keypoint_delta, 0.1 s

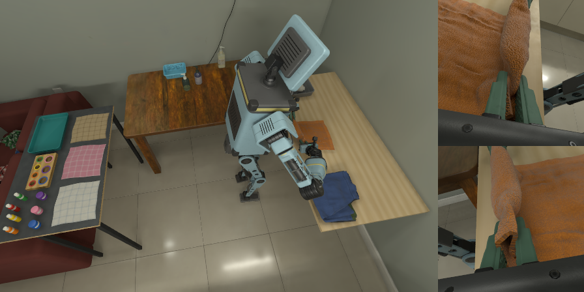R 530 1335 909, -12 47 87, 99 1 13, 11. L 499 1337 1095, 12 47 -87, -98 -6 -17, 11. Base. Camera 2207, -3 83 55, 100 4 0

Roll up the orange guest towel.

R503489497505487508494488506 L503490504506485493495488493
